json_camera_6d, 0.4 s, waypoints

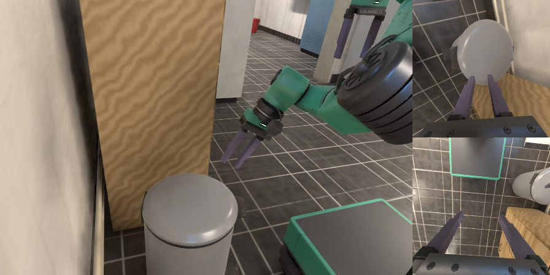R 397 -228 726, -8 86 51, -95 9 -30, 80. L 65 58 679, -50 77 40, -86 -40 -31, 28. Camera 865, 8 -86 -51
{"right": {"position": [0.397, -0.228, 0.726], "rotation": [0.305, 0.504, -0.808, -0.949, 0.093, -0.301], "gripper": 0.080}, "left": {"position": [0.065, 0.058, 0.679], "rotation": [0.080, 0.504, -0.860, -0.860, -0.401, -0.315], "gripper": 0.028}}

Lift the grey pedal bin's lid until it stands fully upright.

{"right": {"position": [0.396, -0.228, 0.726], "rotation": [0.305, 0.505, -0.807, -0.949, 0.092, -0.302], "gripper": 0.080}, "left": {"position": [0.150, 0.152, 0.698], "rotation": [0.072, 0.473, -0.878, -0.572, -0.702, -0.424], "gripper": 0.028}}
